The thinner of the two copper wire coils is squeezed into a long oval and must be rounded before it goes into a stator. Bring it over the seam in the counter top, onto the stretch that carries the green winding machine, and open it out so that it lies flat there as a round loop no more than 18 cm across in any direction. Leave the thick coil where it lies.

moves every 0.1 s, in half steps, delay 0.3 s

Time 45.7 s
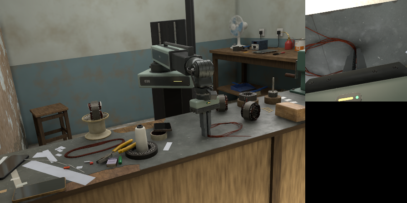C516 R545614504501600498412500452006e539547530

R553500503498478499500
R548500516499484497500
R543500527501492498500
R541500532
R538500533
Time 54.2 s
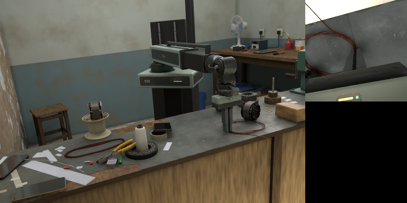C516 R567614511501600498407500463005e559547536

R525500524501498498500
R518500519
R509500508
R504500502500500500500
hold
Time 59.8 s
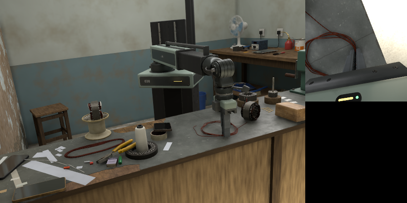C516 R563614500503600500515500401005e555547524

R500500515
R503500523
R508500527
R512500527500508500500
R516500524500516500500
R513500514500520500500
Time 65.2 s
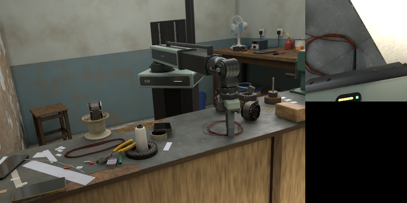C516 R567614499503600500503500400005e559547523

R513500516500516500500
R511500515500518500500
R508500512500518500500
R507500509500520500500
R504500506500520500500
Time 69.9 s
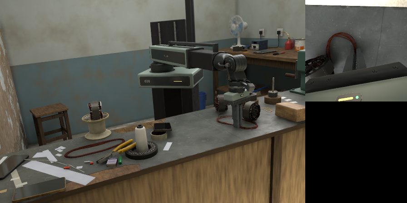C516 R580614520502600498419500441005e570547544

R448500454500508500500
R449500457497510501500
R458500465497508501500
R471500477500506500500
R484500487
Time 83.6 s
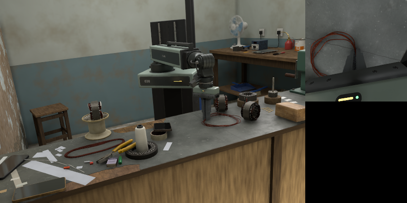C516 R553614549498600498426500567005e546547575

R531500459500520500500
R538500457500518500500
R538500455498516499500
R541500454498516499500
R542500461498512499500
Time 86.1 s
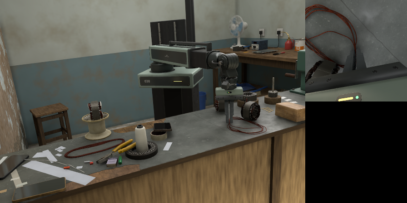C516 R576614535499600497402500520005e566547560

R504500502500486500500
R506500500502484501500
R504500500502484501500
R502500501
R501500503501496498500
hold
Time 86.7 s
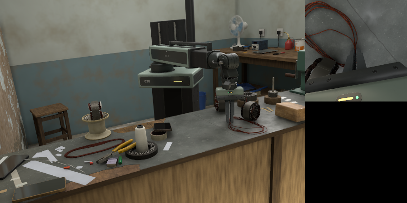C516 R576614535499600497401500512005e566547560

R500500500
hold
R494500498500506500500
R488500497500514500500
R482500497500524500500
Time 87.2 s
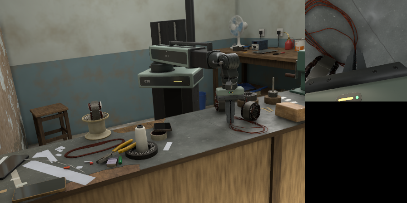C516 R577614535500600498400500508005e566547559

R478500495500528500500
R474500494499530502500
R472500495499530502500
R468500498498526499500
R463500500498518499500
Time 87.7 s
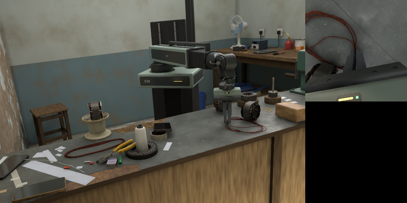C516 R573614534500600498403500523005e564547559

R455500503
R450500505500498500500
R456500505502494501500
R468500504
R484500502499498502500
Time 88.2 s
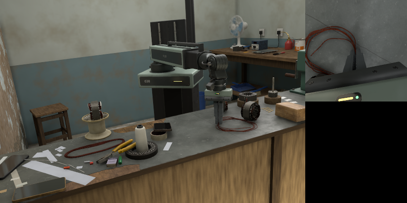C516 R564614534499600497409500541005e556547559

R494500500
hold
hold
R496500500500492500500
R490500502500486500500
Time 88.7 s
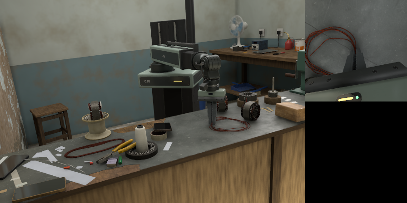C516 R557614535499600497408500538005e550547561

R486500503500478500500
R483500504500472500500
R481500503502468501500
R481500503502468501500
R481500503500470500500
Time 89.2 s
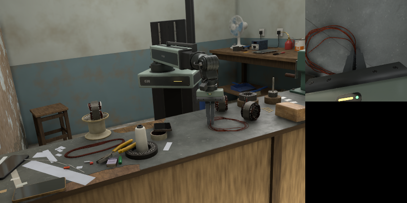C516 R555614535499600497404500527005e548547561

R482500507500470500500
R486500512500468500500
R491500516500468500500
R491500516500470500500
R491500516500470500500
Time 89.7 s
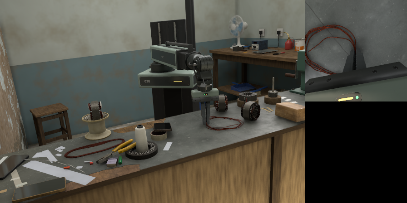C516 R550614537500600498400500498005e544547562

R490500518500470500500
R494500519502470501500
R514500523502478501500
R535500526500484500500
R544500525500484500500
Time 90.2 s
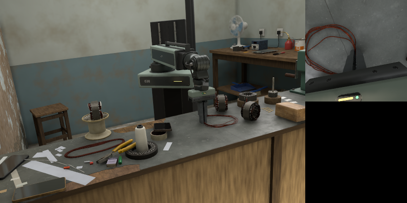C516 R547614541501600497405500469005e541547567

R542500520500480500500
R535500515500480500500
R524500510500484500500
R514500504
hold
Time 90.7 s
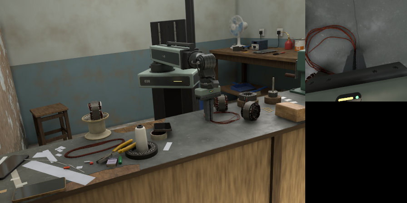C516 R556614547501600498412500452005e547547572

R500500500
hold
R500500500500500500523
hold
hold
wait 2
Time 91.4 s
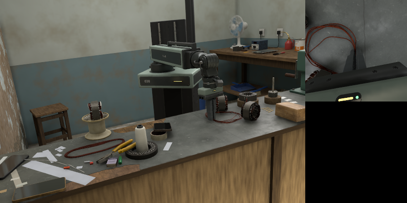C516 R559614548501600498415500448005e550547573

hold
R500500494500492500500
R504500486500482500500
R507500477501474498500
R510500472501468498500
R512500472500466500500
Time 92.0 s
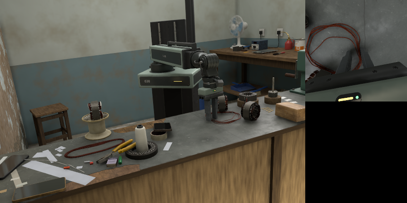C516 R559614547501600498416500446028e550547572

R514500478500464500500
R515500480498464499500
R517500481498464499500
R519500482500466500500
R520500483500466500500
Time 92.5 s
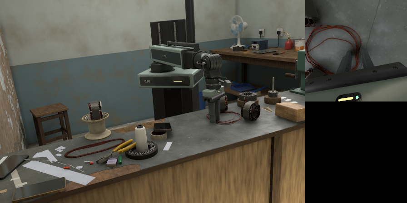C516 R562614541502600499435501424028e552547565

R521500485500464500500
R523500488500464500500
R524500490500466500500
R527500492500464500500
R528500495498464499500
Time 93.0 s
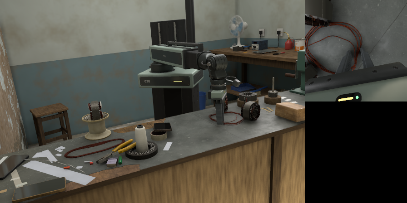C516 R567614536503600500463501407028e556547560

R526500494498466499500
R521500496500472500500
R518500499500480500500
R511500500500490500500
hold
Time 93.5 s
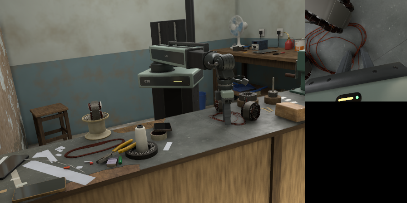C516 R573614534503600500492500400028e562547557

hold
hold
R496500500501504498500
R490500502501510498500
R486500503500516500500
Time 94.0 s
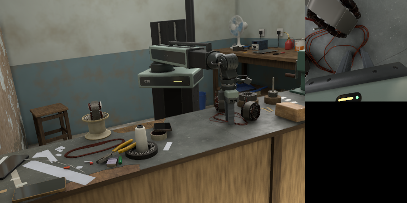C516 R576614534502600500505500400028e565547556

R486500503500522500500
R483500504500524500500
R481500503500524500500
R481500503500522500500
R482500506500524500500
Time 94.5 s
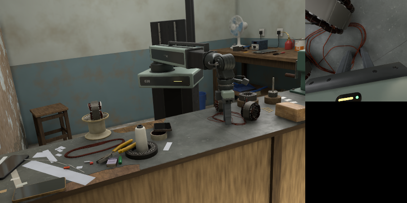C516 R573614534503600500491500400028e562547557

R483500508500524500500
R483500508500524500500
R484500506500522500500
R484500506500522500500
R487500505500518500500
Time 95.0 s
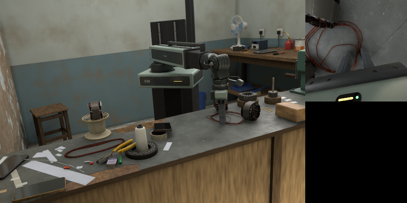C516 R568614536503600499469500405028e558547559

R490500504500514500500
hold
hold
hold
R500500500500500500540
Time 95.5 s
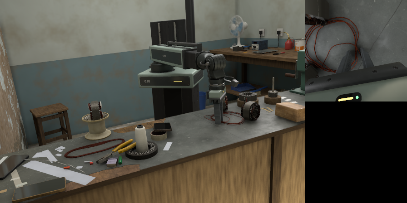C516 R565614537503600499454500411028e555547561

R500500500500500500540
R500500500500500500540
R500500500500500500540
R499500502500500500540
hold
R500500500
hold
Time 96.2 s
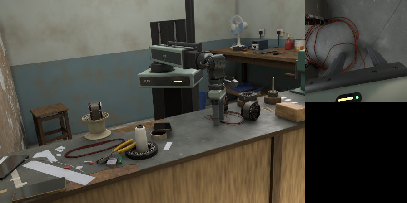C516 R565614537503600499454500411068e554547561

hold
hold
R500500500500506500460
R500500500500512500460
R501500498500518500460
R501500498500522500460
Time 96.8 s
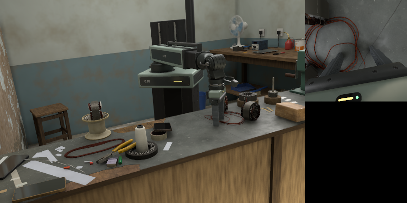C516 R565614537503600499454500411079e554547561

R501500498500524500476
R502500501500524500500
R502500501499520502500
R500500500499514502500
R500500500500508500500
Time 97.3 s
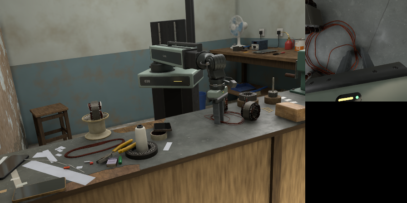C516 R565614537502600498438500422016e555547561

hold
hold
R500500500500500500492
hold
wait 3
R500500500500498500497
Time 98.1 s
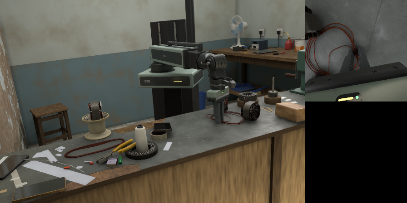C516 R565614537502600498431500428016e555547562

hold
R500500500500500500505
hold
hold
hold
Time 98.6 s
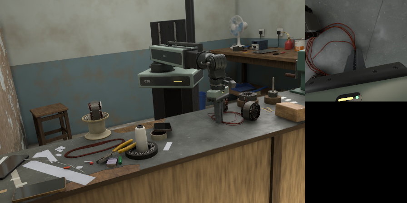C516 R565614537502600498431500427003e555547562

R500500500500500500497
hold
hold
R493500497500506500509
R484500496500510500500
R474500494500516500500
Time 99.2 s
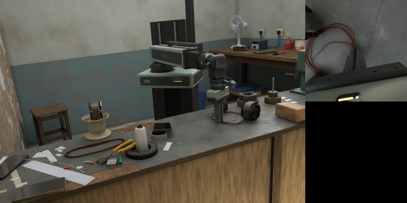C516 R565614537502600498431500427005e555547562

R468500493500520500500
R468500498500522500500
R469500502500522500500
R469500506500522500500
R472500510500520500500
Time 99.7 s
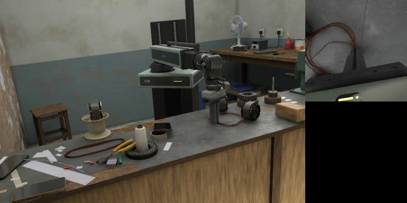C516 R559614536502600498422500437005e551547561

R476500510500518500500
R482500506500512500500
R492500503500506500500
hold
hold
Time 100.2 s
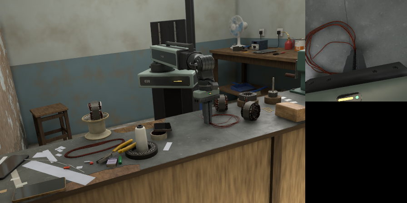C516 R552614538502600498412500453005e545547563

hold
R504500506500498500500
R510500513500496500500
R518500519499492502500
R523500523499490502500
R526500526500488500500
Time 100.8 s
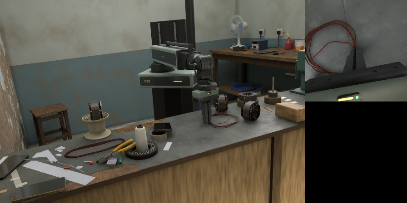C516 R552614539502600498412500453005e544547564

R525500524500486500500
R521500517500488500500
R516500513501492498500
hold
R503500503
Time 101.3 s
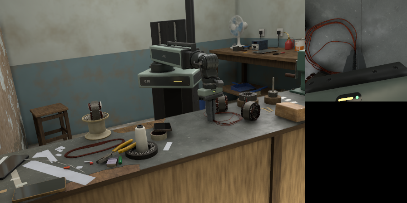C516 R558614544501600497416499445005e549547570

R500500500502500501500
R500500500
hold
R500500500500500500540
R500500500500500500540
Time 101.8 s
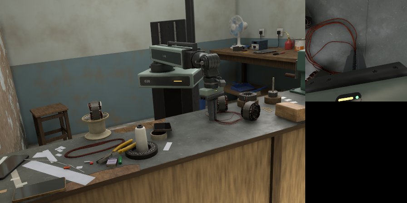C516 R560614546501600498419500442005e550547571

R500500500500500500540
R500500500500500500540
R500500500500500500540
R500500500500500500540
R500500500500500500530
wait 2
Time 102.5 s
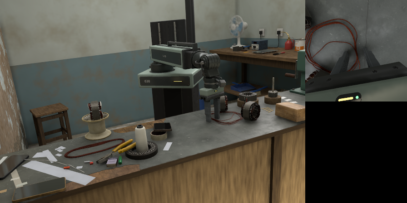C516 R560614546501600498419500442045e551547571

hold
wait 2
R505500493
R510500482498500499500
R515500474
R520500467
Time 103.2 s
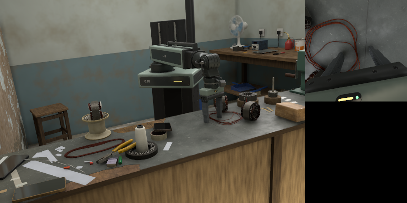C516 R560614546501600498419500442075e551547571

R526500465500498500500
R527500468
R522500474498498499500
R516500483498498499500
R508500492500498500500
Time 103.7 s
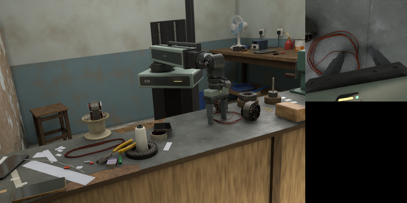C516 R564614540501600498419500442075e555547564

hold
hold
R500500500
R501500498
R505500493
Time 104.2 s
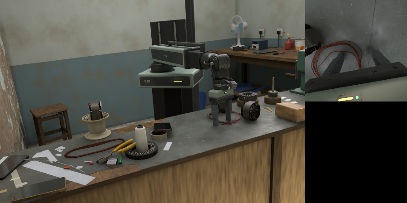C516 R568614535501600498420500440075e558547560

R509500489
R512500488
R512500488
hold
hold
R500500500
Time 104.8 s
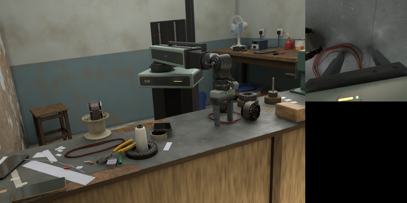C516 R569614533501600498420500440075e559547558

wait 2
R496500505
R492500509
R487500516501500498500
R485500520
R487500521
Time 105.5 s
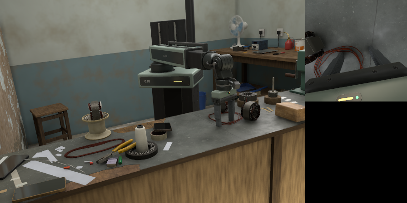C516 R570614532501600497420500440075e560547557

R491500516
R495500507
hold
hold
hold
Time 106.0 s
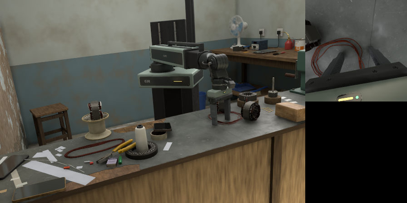C516 R567614537502600498420500440075e557547562

R500498500
R500486500e501488498
R500472500e501472498
R500456500e500462500
R500446500e500456500
R500442500e500454500
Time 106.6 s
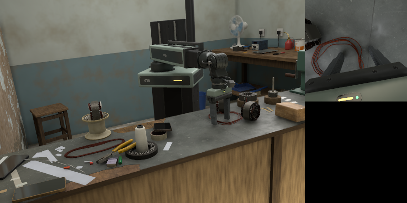C516 R567612537502600498420500440075e556546562

R500442500e500456500
R500442500e500456500
R500442500e500456500
R500442500e500456500
R500444500e500456500
